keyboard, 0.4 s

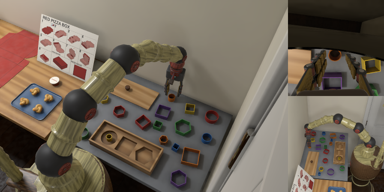R 168 1186 987, 0 100 -1, 94 0 -34, 52. Base. Camera 1253, 0 78 63, 100 0 0

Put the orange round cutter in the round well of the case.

> a2 f23 w1 x18
